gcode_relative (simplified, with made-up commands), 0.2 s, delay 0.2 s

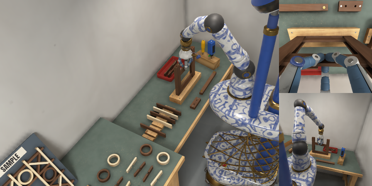R 455 -56 210, 4 2 -100, 51 86 4, 8, tips 0 -11 145, 8 3 144, -14 7 147. Base. Camera -239 1208 1395, 49 -53 -69, -82 -55 -15

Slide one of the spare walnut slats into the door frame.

G91 G1 X-0.7 Y0.0 Z-23.2 A0.0 B0.0 C0.0 S0.0
M100 (thumb) 0.0 1.1 -0.8
M100 (middle) 1.5 -1.1 -1.0
